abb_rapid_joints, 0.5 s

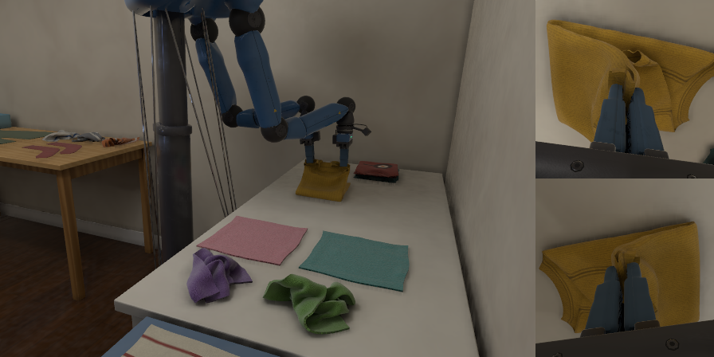R joints -1 12 97 -2 -107 -132, 511 -217 930, 3 -4 -100, -74 -67 0, 8. L joints -44 14 93 0 -99 -4, 418 -114 930, 10 -11 -99, 74 67 0, 8. Torso joints 767. Base. Camera -442 -1392 1287, 44 85 -28, 89 -45 2
T_ROB_R: MoveAbsJ [-0.9,11.8,97.5,-2.3,-107.3,-132.1], vmax, fine, tool0;
T_ROB_R: g_MoveTo 8.0;
T_ROB_L: MoveAbsJ [-44.1,14.4,93.4,0.5,-99.5,-3.8], vmax, fine, tool0;
T_ROB_L: g_MoveTo 7.7;
Set_torso [766.9];
Set_base [0.0,0.0,0.0];

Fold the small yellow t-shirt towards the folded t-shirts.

T_ROB_R: MoveAbsJ [-0.8,11.7,97.7,-2.3,-107.4,-132.2], vmax, fine, tool0;
T_ROB_R: g_MoveTo 6.7;
T_ROB_L: MoveAbsJ [-44.3,14.4,93.6,0.4,-99.5,-3.7], vmax, fine, tool0;
T_ROB_L: g_MoveTo 6.9;
Set_base [57.4,49.7,0.0];
